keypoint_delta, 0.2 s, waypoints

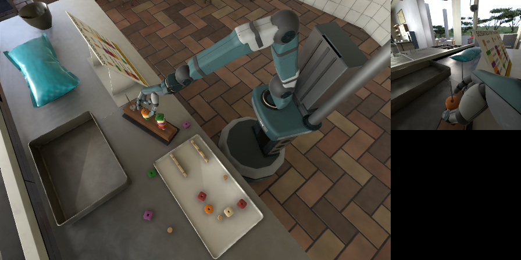R -224 697 438, -38 72 -59, -84 0 54, 31, tips 15 15 124, 15 78 126, 7 43 69. Camera 810, -1 90 44, 100 1 0

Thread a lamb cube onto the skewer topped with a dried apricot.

R500500500496500502504500498t500501500i499500500m499501504
